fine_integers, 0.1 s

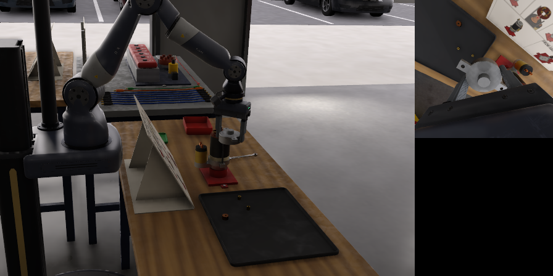R 513 -147 219, 0 0 -100, -77 64 0, 71. Base. Camera 40 -1538 783, 26 90 -36, 97 -26 4
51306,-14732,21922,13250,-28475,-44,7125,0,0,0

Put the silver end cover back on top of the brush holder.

51720,-9797,23928,13265,-28485,-113,6135,4,4,2
